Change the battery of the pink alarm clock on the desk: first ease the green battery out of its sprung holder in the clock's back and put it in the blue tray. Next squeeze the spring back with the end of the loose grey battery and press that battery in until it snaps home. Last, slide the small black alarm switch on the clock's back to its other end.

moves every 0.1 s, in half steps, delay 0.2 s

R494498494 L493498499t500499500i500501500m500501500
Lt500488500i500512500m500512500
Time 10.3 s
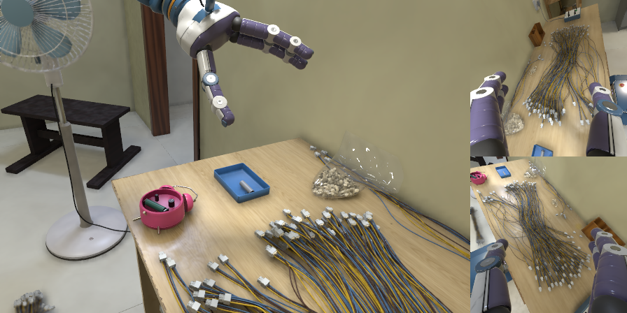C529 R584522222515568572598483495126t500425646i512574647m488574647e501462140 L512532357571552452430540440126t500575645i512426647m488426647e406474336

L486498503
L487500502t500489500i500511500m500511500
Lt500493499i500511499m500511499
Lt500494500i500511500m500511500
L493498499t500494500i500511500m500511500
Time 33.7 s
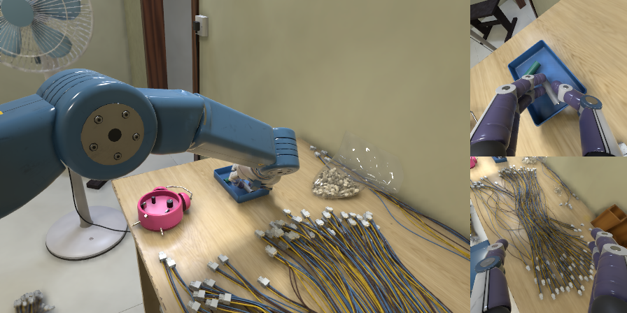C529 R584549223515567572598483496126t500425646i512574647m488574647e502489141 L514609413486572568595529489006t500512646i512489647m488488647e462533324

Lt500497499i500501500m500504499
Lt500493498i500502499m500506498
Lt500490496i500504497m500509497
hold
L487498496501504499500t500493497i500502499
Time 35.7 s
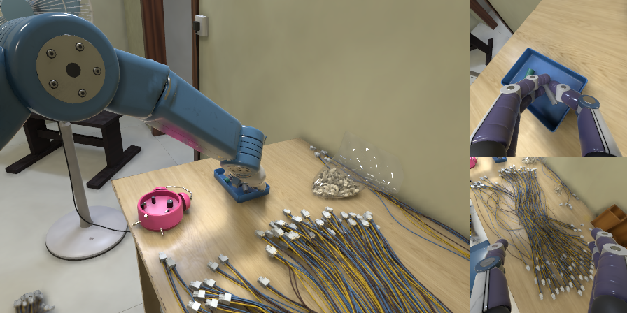C529 R584549223515567572598483496126t500425646i512574647m488574647e502489141 L513609414511572569586528457000t500508645i512495646m488488648e452521328

Lt500507501i500491501m500497499
Lt500507501
Lm500497499
Lt500504500m500499500
hold
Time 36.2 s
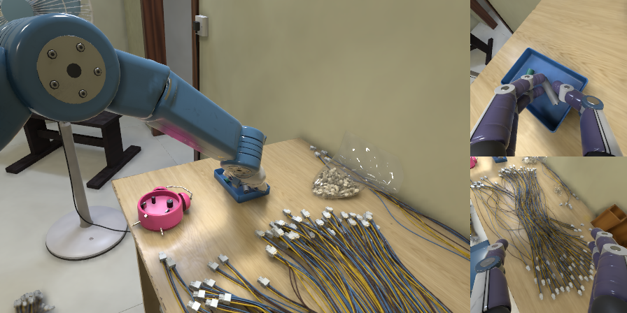C529 R584549223515567572598483496126t500425646i512574647m488574647e502489141 L513609415510572569586528457010t500514645i512487646m488486647e452521328

L493494496
L491488497501498501500
L491484497501492501500t500500501
L491486497500486500500t500499500
L493490496500480500500t500498500
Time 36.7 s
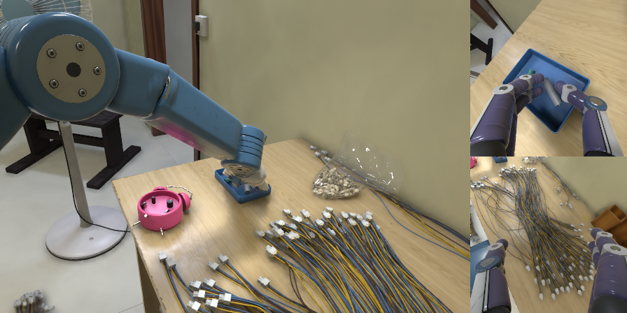C529 R584549223515567572598483496126t500425646i512574647m488574647e502489141 L513608415510572569586528457016t500518645i512485647m488484647e452521328

L491494497501476501500
L493496496501476501500
L491494495500476500500
L491494495501480499500
L491494495503486500500
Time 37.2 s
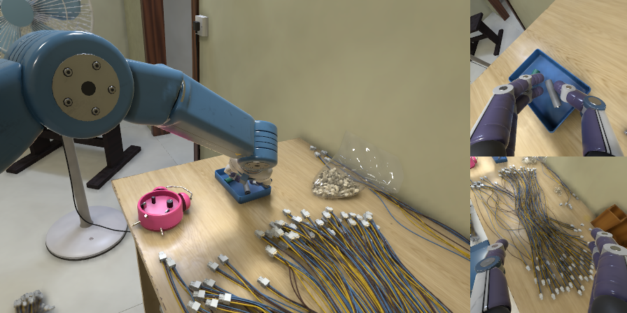C529 R584549223515567572598483496126t500425646i512574647m488574647e502489141 L513606415500572569591529470015t500517646i512485647m488485647e456524326

L490494496501492501500
hold
hold
hold
L489498495499504499500t500499500i500501500m500501500
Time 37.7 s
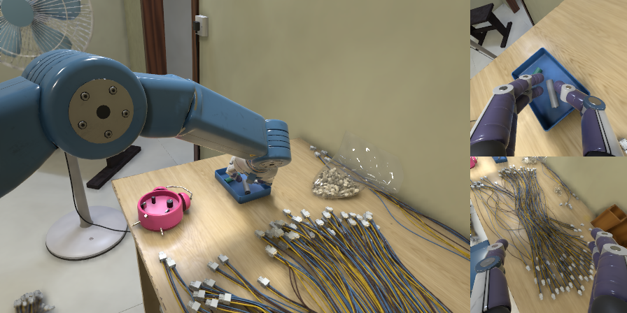C529 R584549223515567572598483496126t500425646i512574647m488574647e502489141 L513606415491572568594529482015t500516646i512485647m488485647e459528325

L489502495499508499500
L489504495499510499500
L489508495499508499500
L490510493
L490514493500502500500
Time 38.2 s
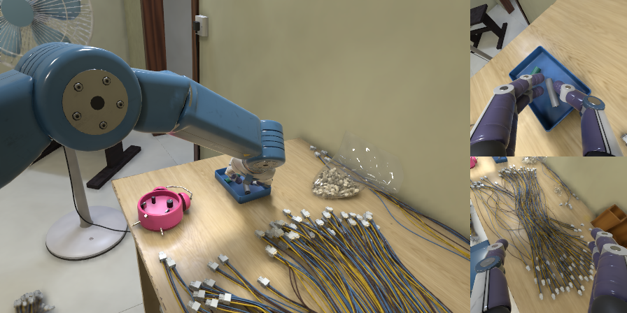C529 R584549223515567572598483496126t500425646i512574647m488574647e502489141 L513607415495573568593528476013t500516646i512486647m488485647e458526326

hold
hold
Lt500501500
Lt500496500i500505500m500505500
hold
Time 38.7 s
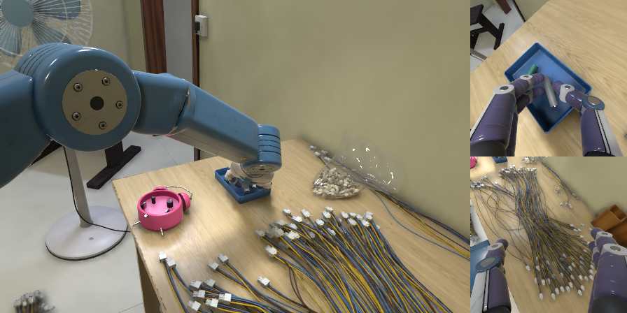C529 R584549223515567572598483496126t500425646i512574647m488574647e502489141 L513609414497574568593527474012t500515645i512486647m488485647e457527326

L489500497i500505500m500505500
Lt500502501i500505500m500500499
Lt500502500i500505500m500500499
Lt500499500i500503500m500502500
Lt500495499i500502499m500505499
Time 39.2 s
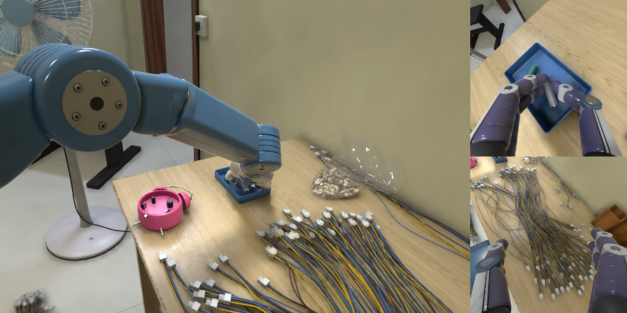C529 R584549222515567572598483496126t500425646i512574647m488574647e502489141 L513609415497574568593527474006t500513646i512491647m488487647e457527326

Lt500492497i500504497m500507498
Lt500490496i500506497m500508497
Li500507497
Lm500509497
Lt500493497i500502499m500508497
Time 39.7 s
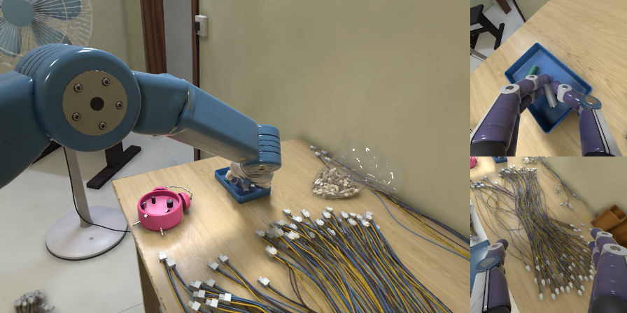C529 R584549223515567572598483496126t500425646i512574647m488574647e502489141 L513609415497574568593527475001t500510645i512495645m488488647e457527326

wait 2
L489492495t500495498i500499501
L489484495t500496499i500498501m500507498
L490474496t500498499i500497501m500506498
L490464496t500499499i500496501m500505498
L491446495i500497501
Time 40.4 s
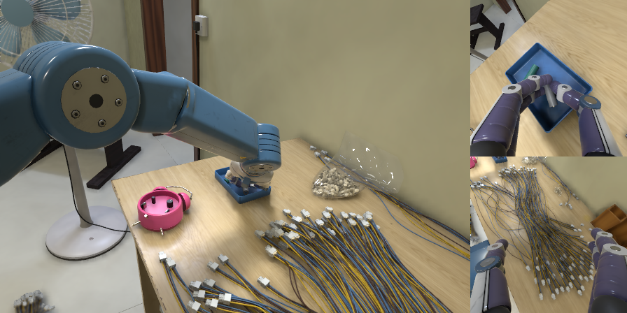C529 R584549223515567572598483496126t500425646i512574647m488574647e502489141 L513609414497574567593527474000t500510645i512498644m488488647e457526326

L489430495500496500500
L474434484500488497500
L460450473498476496500
L447470466497468494500
L442488465497462494500
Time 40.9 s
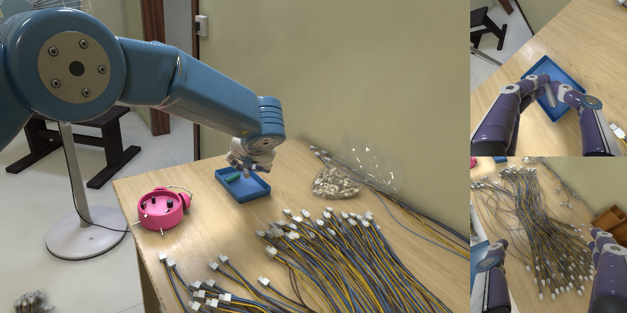C529 R584549223515567572598483496126t500425646i512574647m488574647e502489141 L511596414495574567594526477003t500512645i512494645m488488647e454518325

L441496463498460493500
L441498463498458493500
L441496463496458493500
L442498465496460493500t500497499m500505498
L442498465497460494500
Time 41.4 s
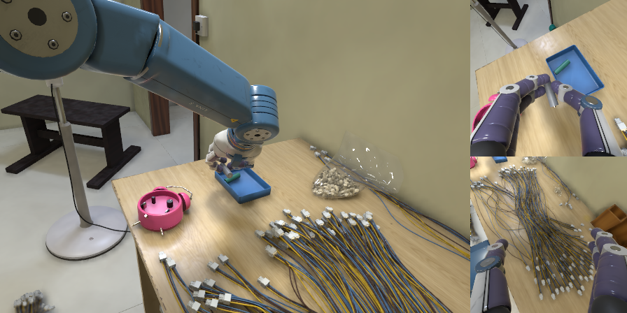C529 R584549223515568572598483496126t500425646i512574647m488574647e502489141 L499592405480576561598520507003t500512645i512494645m488488647e449509323

L442498465497460494500
L444498463497460494500
L442496465497460492500
L442498465497460492500
L442496465496460493500
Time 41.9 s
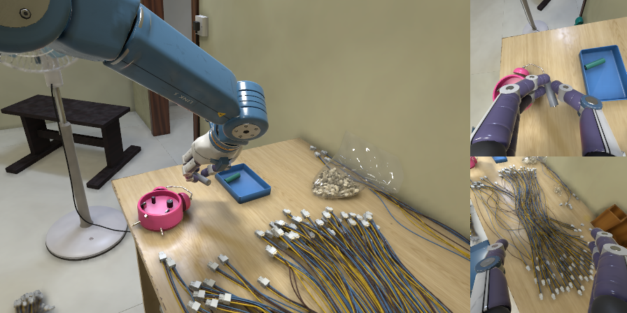C529 R584549223515567572598483496126t500425646i512574647m488574647e502489141 L487592397467580551592515537003t500512645i512494646m488489647e445504323

L444498466497462494500
L447498469497466494500
L454496473497472497500
L464496480497478497500
L474498487499484499500
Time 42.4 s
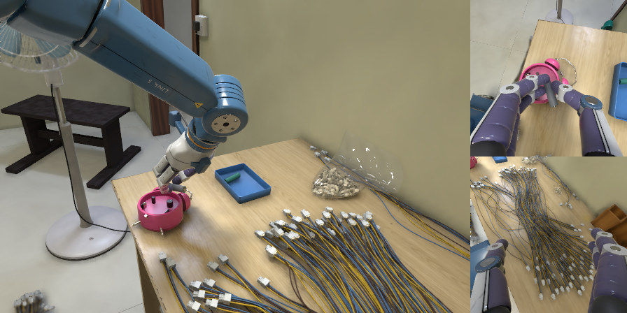C529 R584549223515567572598483496126t500425646i512574647m488574647e502489141 L473593388458583536575510565003t500512645i512494646m488489647e436500325

L481498491500490500500
hold
L494496497500498500500
hold
hold
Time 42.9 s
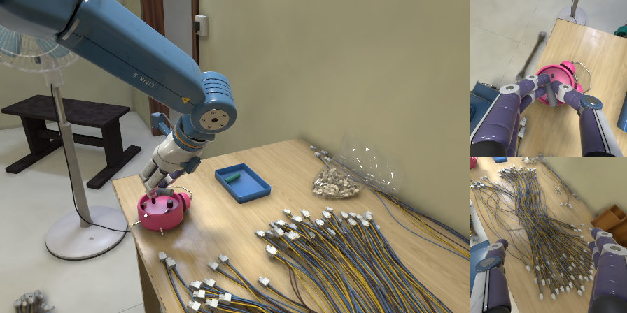C529 R584549223515567572598483496126t500425646i512574647m488574647e502489141 L467593383455585528565510575003t500512645i512494646m488489647e432499326

hold
hold
L491498497
hold
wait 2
L489508503
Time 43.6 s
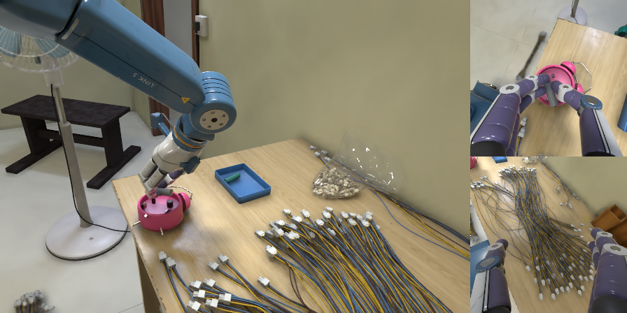C529 R584549223515567572598483496126t500425646i512574647m488574647e502489141 L467593383455585528565510575003t500512645i512494646m488489647e432499326

L483518506499500501500
L482524508
L486520506
L490518502
L493516499
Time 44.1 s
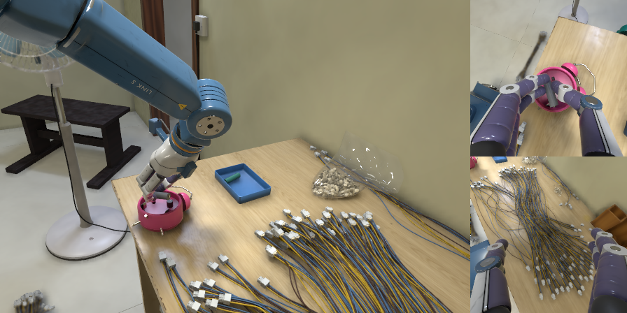C529 R584549223515567572598483496126t500425646i512574647m488574647e502489141 L465597385455585527565511575003t500512645i512494646m488489647e432501328

L494516497
L494514497t500498500m500504499
L494508497t500499500m500501500
Lt500501500i500499500m500499500
Lt500503500i500496500m500497500
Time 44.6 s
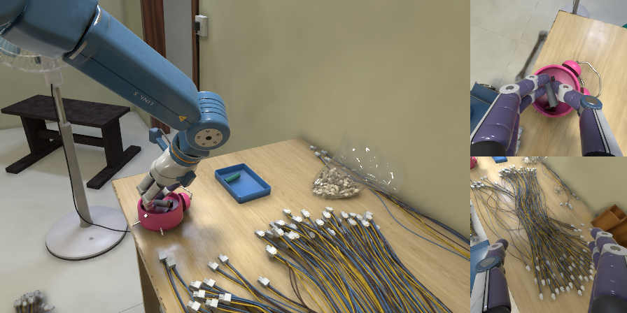C529 R584549223515567572598483496126t500425646i512574647m488574647e502489141 L465601385455585527565511575003t500512645i512494646m488489647e433503330

hold
Li500494501
Li500495501
Li500496501
hold
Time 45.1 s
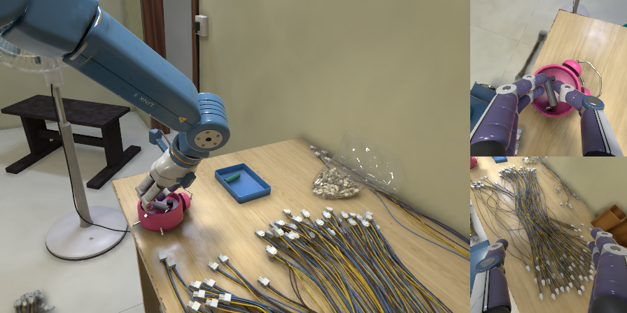C529 R584549223515567572598483496126t500425646i512574647m488574647e502489141 L465601385455585527565511575010t500515646i512490646m488486647e433503330

hold
Li500499500
L493494499i500499500
L493484499
L494474500498498496500t500503500i500497500m500498500
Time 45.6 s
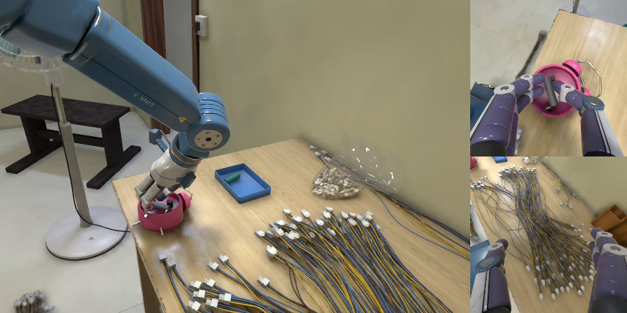C529 R584549223515567572598483496126t500425646i512574647m488574647e502489141 L465601385455585527565511575012t500515646i512486647m488485647e433503330

L496476499495492487500
L493486499492484482500t500502500
L493494499489480476500
L494496500488478472500
L493496499486478471500
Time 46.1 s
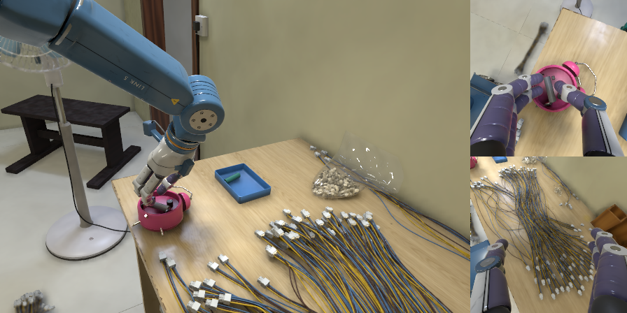C529 R584549223515567572598483496126t500425646i512574647m488574647e502489141 L465598385461590521561508579017t500518646i512483647m488484647e428501330

L493496499486478471500
L491496497488478472500
L491494497488478472500
L490496499489480476500
L490496499491484480500
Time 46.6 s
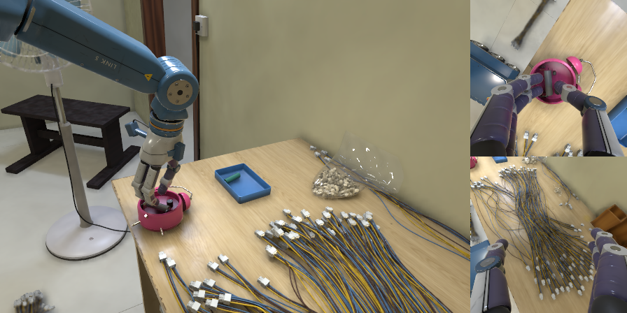C529 R584549223515567572598483496126t500425646i512574647m488574647e502489141 L466597384483598505546503589017t500518646i512483647m488484647e415503335

L491496497493490487500
L493498496496494493500
L493498496498496496500
hold
hold
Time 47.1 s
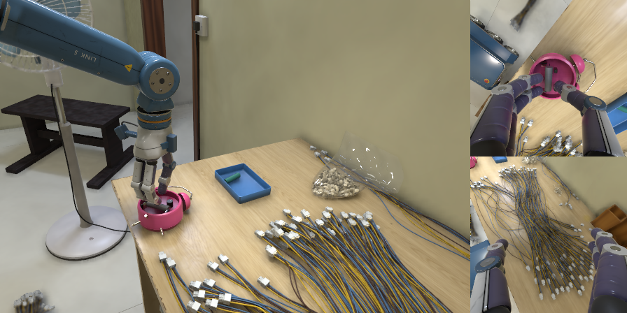C529 R584549223515567572598483496126t500425646i512574647m488574647e502489141 L466597384497600498537504593017t500518646i512483647m488484647e405506338

hold
L489504495503500500500
L487512493508502497500
L487516493508502497500
L489516495507502498500
L490518496
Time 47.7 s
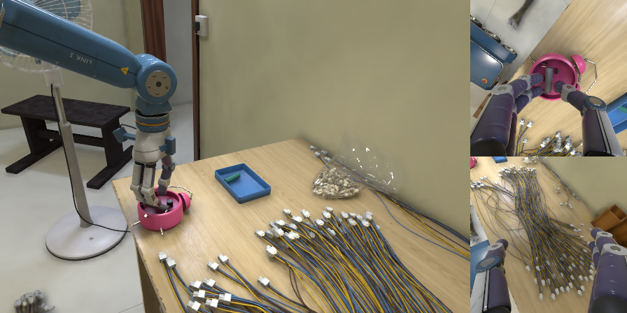C529 R584549223515567572598483496126t500425646i512574647m488574647e502489141 L466598384498600499537502593017t500518646i512483647m488483647e403506339

L491518495
L490512496501500499500
hold
Lm500499500
Lt500494500i500504501m500505500
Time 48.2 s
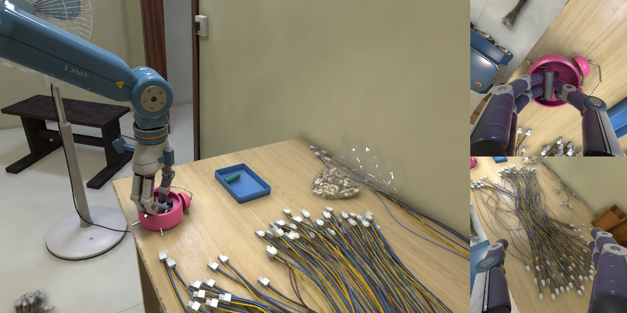C529 R584549223515567572598483496126t500425646i512574647m488574647e502489141 L465603384499600504539497592017t500518646i512484646m488484647e401508340

hold
Lm500505500
Lt500498499i500501499m500501499
Lt500494497i500505498m500505498
Lt500489494i500508496m500508496
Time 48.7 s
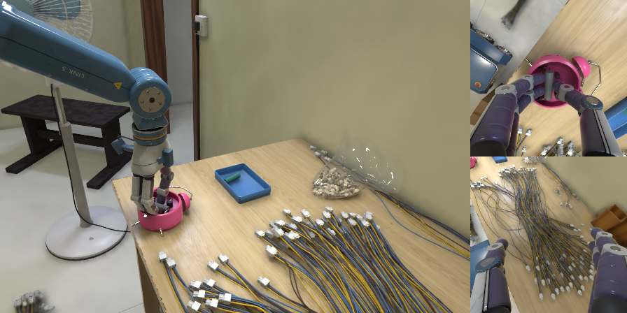C529 R584549223515567572598483496126t500425646i512574647m488574647e502489141 L465603384500600504539496592010t500514646i512487647m488487647e401508340

Lt500486494i500510496m500510496
Lm500510496
Lt500488495
hold
hold
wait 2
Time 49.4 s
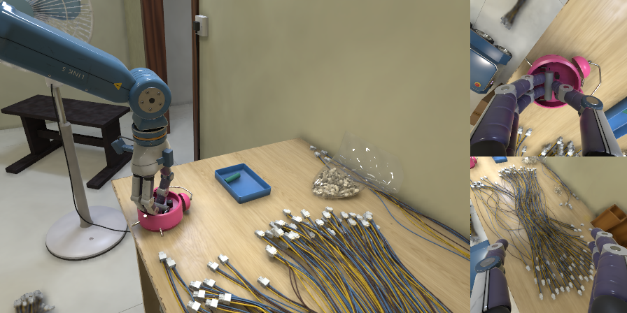C529 R584549223515567572598483496126t500425646i512574647m488574647e502489141 L465603384500600504539496592008t500513645i512487646m488488646e401508340

L493498496
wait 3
L491486497
L491474497499498501500
L490472496497498506500
L491480495496498510500
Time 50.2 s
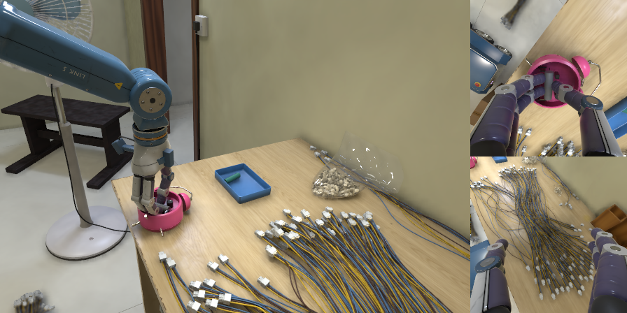C529 R584549223515567572598483496126t500425646i512574647m488574647e502489141 L466603384500600504539496592008t500513645i512487646m488488646e401508340

L491488495495498517500
L493494493494496521500
L494494492492496523500
L494494492492496523500
L493496493493496519500
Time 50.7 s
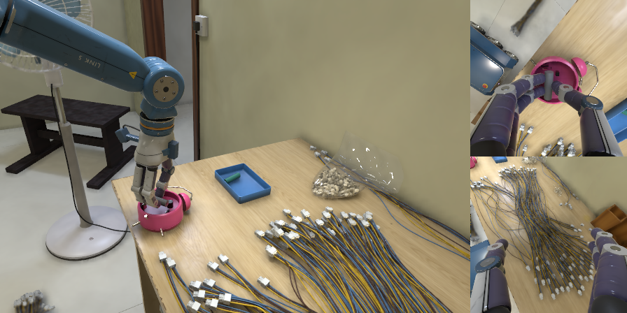C529 R584549223515567572598483496126t500425646i512574647m488574647e502489141 L465599384491600501538503593008t500513645i512487646m488488646e409505337

L491498495496496513500
hold
L491496497
hold
hold
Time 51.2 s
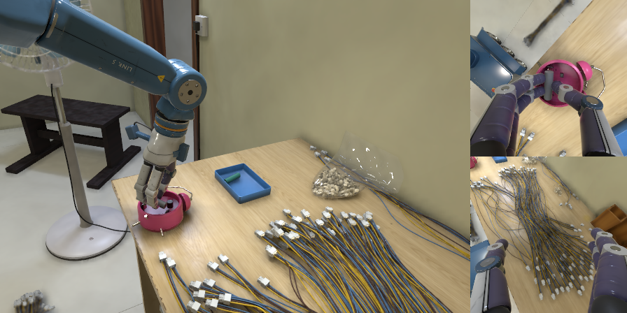C529 R584549223515567572598483496126t500425646i512574647m488574647e502489141 L465598382475597495534513593008t500513645i512487646m488488646e420505336

hold
hold
hold
L490496499
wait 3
L493506496500500500500
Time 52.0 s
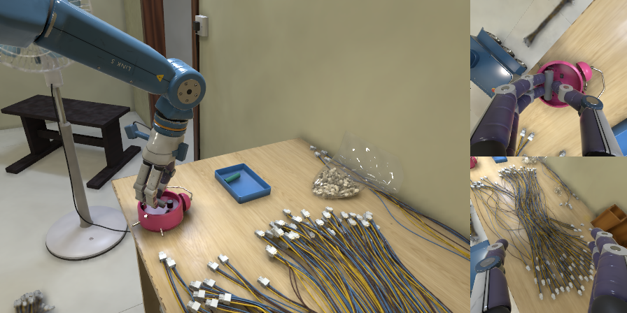C529 R584549223515567572598483496126t500425646i512574647m488574647e502489141 L465598382476597495534513593008t500513645i512487646m488488646e419505336

L494512494500502500500
L493514496
L493510496
L494504497498500496500
L494500497497500494500
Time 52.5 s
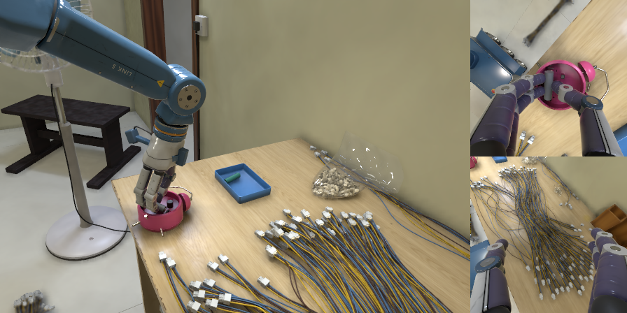C529 R584549223515567572598483496126t500425646i512574647m488574647e502489141 L465601382476597495535513593008t500513645i512487646m488488646e420506336

hold
L493498496500498497500
hold
hold
hold
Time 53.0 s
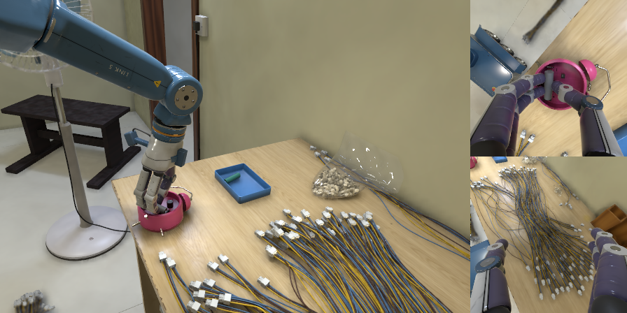C529 R584549223515567572598483496126t500425646i512574647m488574647e502489141 L465601382479598494535513593008t500513645i512488646m488488646e419506337

hold
hold
L493500496
hold
hold
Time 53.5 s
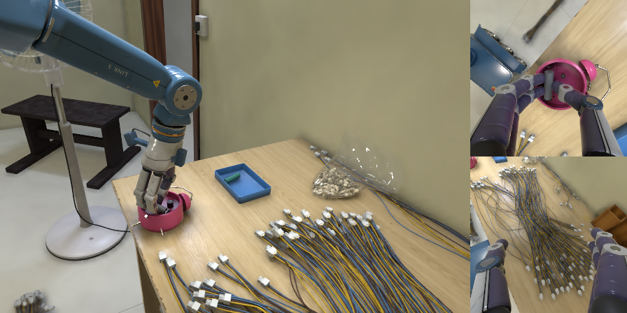C529 R584549223515567572598483496126t500425646i512574647m488574647e502489141 L465602382479598494535513593008t500513645i512488646m488488646e418506337

hold
L491500497497500497500t500483492i500515494m500515494
L491500497496500493500t500479490i500518492m500518492
L490500499494500489500t500479489
L490500499495500487500
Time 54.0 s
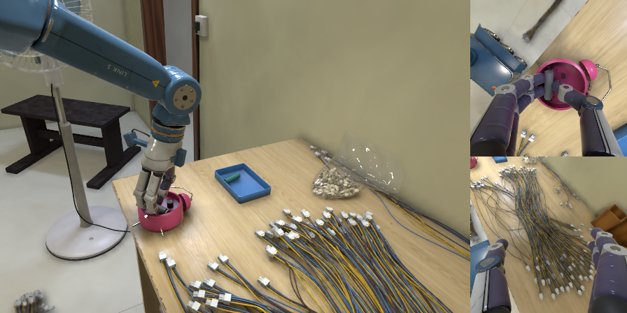C529 R584549223515567572598483496126t500425646i512574647m488574647e502489141 L465602382480598493535514593007t500513645i512488646m488488646e418506337

L490502499494500486500
L490500499495500487500
L490500499495500487500
L491500497497500492500
L491498497497500494500
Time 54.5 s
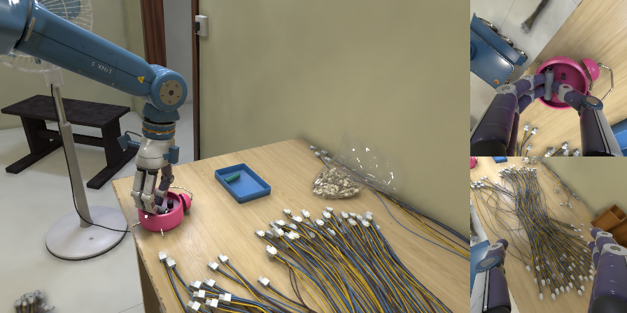C529 R584549223515567572598483496126t500425646i512574647m488574647e502489141 L465602382491599489538514592007t500512645i512488646m488489646e411508339

L491498497499500499500
hold
hold
L491496497t500489496i500509497m500509497
L491494497t500499500i500501500m500501500
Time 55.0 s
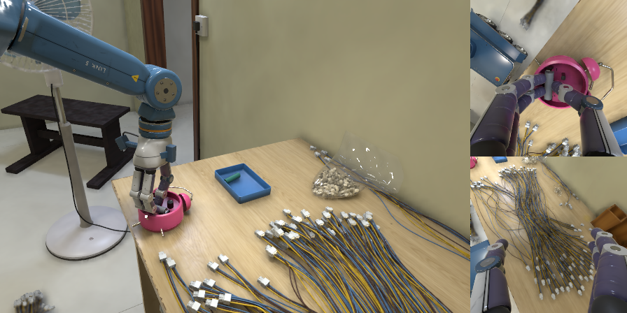C529 R584549223515567572598483496126t500425646i512574647m488574647e502489141 L465603382494599487538514591007t500513645i512489646m488489646e409509340

Lt500502500i500498500m500498500
L493492496t500502500i500497500m500497500
L491492497t500501499
L491490497m500499500
L493490499m500499500
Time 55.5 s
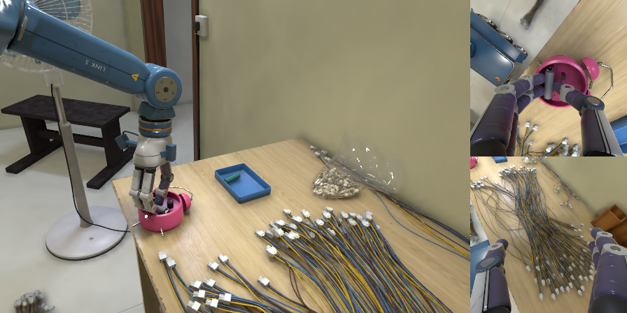C529 R584549223515567572598483496126t500425646i512574647m488574647e502489141 L465602382494599487538514591011t500515646i512487646m488487646e408509340

L493486499t500501500i500499500m500499500
L491478497501500501500
L493470496503500506500m500499500
L494478497507500513500
L496488499512500522500t500501500
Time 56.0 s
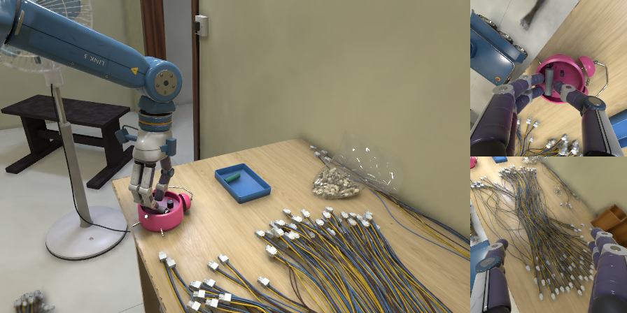C529 R584549223515567572598483496126t500425646i512574647m488574647e502489141 L465598382494599488539514591014t500516645i512485646m488485646e408508339

L497496497515502528500
L500498497518502531500
L499498499518502533500
L499498499518502533500
L497498500518504533500
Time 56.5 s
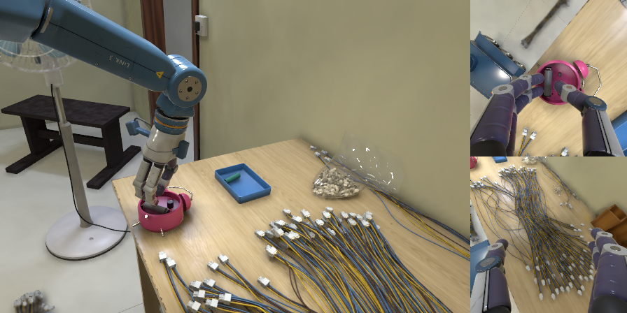C529 R584549223515567572598483496126t500425646i512574647m488574647e502489141 L465596383472596500537511592015t500517645i512485646m488484646e419504335

L496500499519504535500
L496500499519502532500
L499498499519502532500
L499498499518502531500
L497498500516502529500
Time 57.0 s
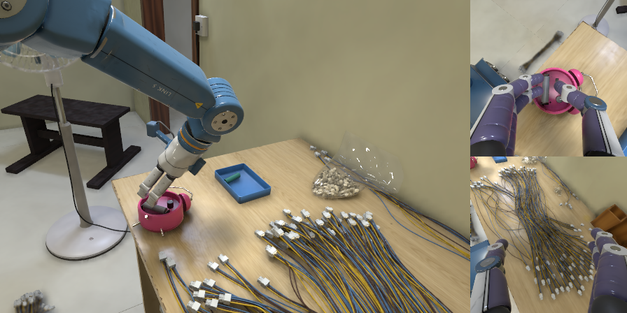C529 R584549223515567572598483496126t500425646i512574647m488574647e502489141 L465596383448584514537507592015t500517645i512485646m488484646e437505329

L496498502513502524500
L496500499512502519500
L496498499507502513500
L494498497506500508500
hold
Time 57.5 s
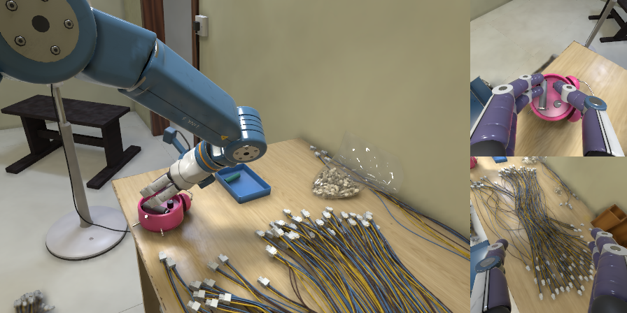C529 R584549223515567572598483496126t500425646i512574647m488574647e502489141 L466596384430566526538504592015t500517645i512485646m488484646e448511326

hold
hold
hold
hold
L494496500
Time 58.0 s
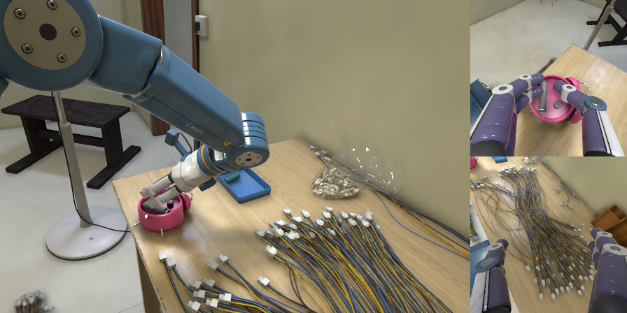C529 R584549223515567572598483496126t500425646i512574647m488574647e502489141 L465596384428564527538503592015t500517645i512485646m488484646e450513325

hold
hold
hold
L497500503
L500504506
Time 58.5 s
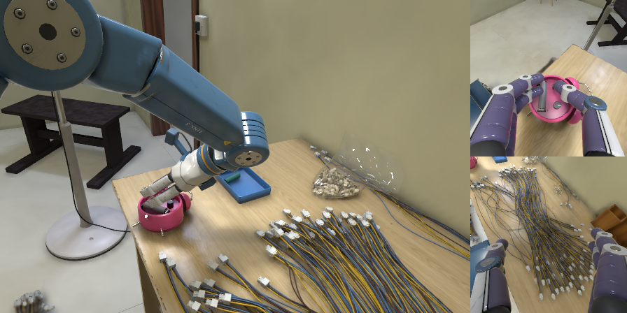C529 R584549223515567572598483496126t500425646i512574647m488574647e502489141 L465596384428564527538503592015t500517645i512485646m488484646e450513325

L499506504500502500500
L496506502
L494504497
L494502497
L494502497
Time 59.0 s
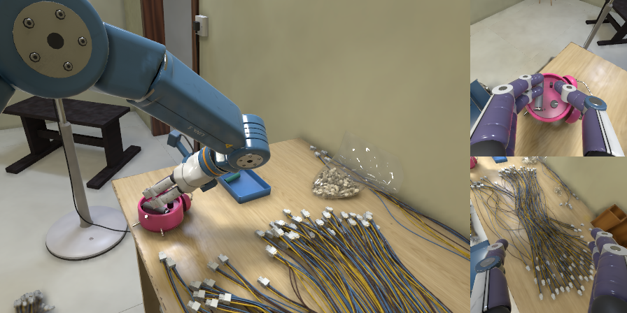C529 R584549223515567572598483496126t500425646i512574647m488574647e502489141 L466598385429564528539503592015t500517645i512485646m488484646e451514325

L494504497
L494506497
L494510497m500499501
L494514497m500498501
L496516499
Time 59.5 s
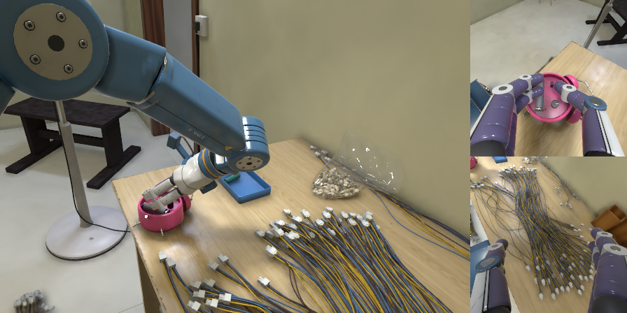C529 R584549222515567572598483496126t500425646i512574647m488574647e502489141 L466598385429564528539503592015t500517645i512485646m488485646e451515326

L494516500500498500500m500496502
hold
Lm500495503
L496512502
L497504500m500494503
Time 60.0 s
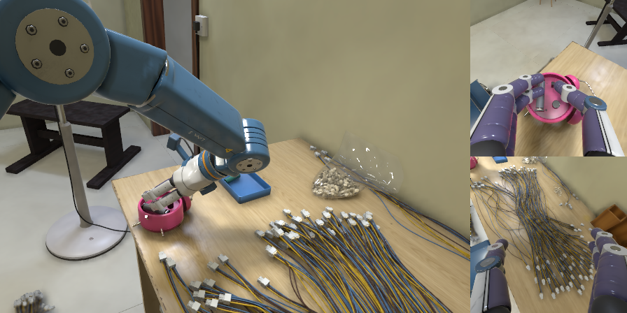C529 R584549222515567572598483496126t500425646i512574647m488574647e502489141 L466599385428564528539503592014t500517645i512485646m488487645e452516326

L496496499m500494504
L493488496m500494503
L490482490m500494503
L490482490m500498501
Lm500502498
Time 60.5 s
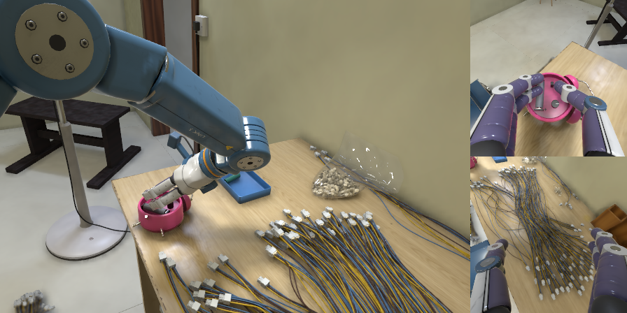C529 R584549223515568572598483496126t500425646i512574647m488574647e502489141 L466598385428564527538504592017t500517645i512485646m488482648e451514325

Lm500503498
Lm500503498
hold
Lm500501500
L489500506
